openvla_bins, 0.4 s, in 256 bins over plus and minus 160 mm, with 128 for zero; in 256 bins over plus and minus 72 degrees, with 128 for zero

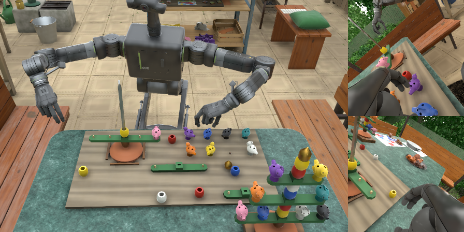R -464 2 1284, 21 82 54, 38 44 -82, 45, tips 15 17 124, 24 76 125, 6 77 125, -10 40 66, -22 39 60. L 143 35 1393, -18 77 61, 98 12 15, 54, tips 15 -12 124, 24 -81 126, 6 -81 125, -10 -40 66, -22 -39 59. Base. Camera 999, 2 -78 -63

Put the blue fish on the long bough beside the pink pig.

128 128 128 128 128 128 118 128 128 128 128 128 128 128 128 128 128 128 128 128 128 128 141 129 136 128 127 129 145 128 128 128 128 128 128 128 128 128 128 128 128 128 128 128 128 128 128
